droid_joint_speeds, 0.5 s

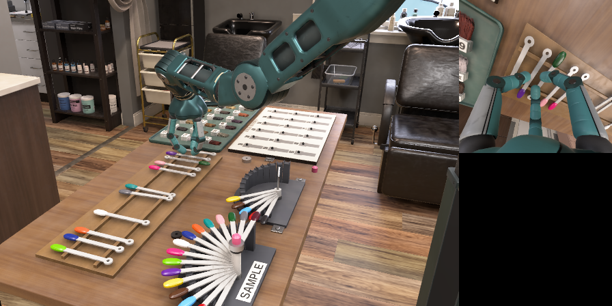R joints 33 41 53 -37 -79 -112, 495 -352 945, -1 0 -100, 17 99 0, 20, tips 0 -19 152, 16 9 152, -16 9 152. Torso joints 790. Base. Camera 208 641 1401, 16 -90 -42, -98 -18 0

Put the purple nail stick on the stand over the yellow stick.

[0.00, 0.01, -0.07, -0.01, 0.05, 0.04, 0.86, 0.000, 0.000, 0.000, 0.000, 0.000, 0.000, 0.000, 0.000, 0.000, 0.000, 0.000, 0.000, 0.000]
